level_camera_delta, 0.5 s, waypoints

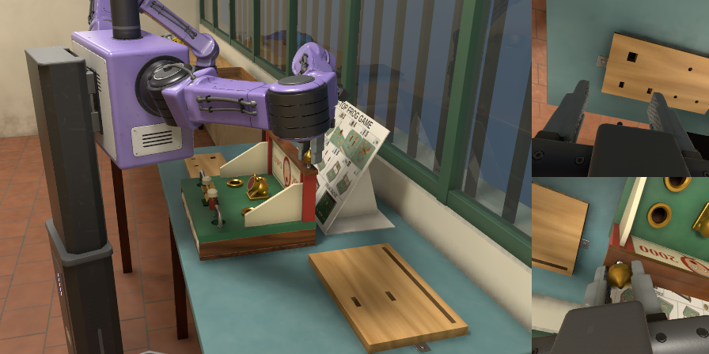R 103 426 1151, 0 100 0, -72 0 70, 26. L -188 482 1710, 0 100 0, 32 0 -95, 69. Base. Camera 653, 0 38 92, 100 0 0

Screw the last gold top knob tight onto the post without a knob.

R501501501500500499474 L500500500 B500500500
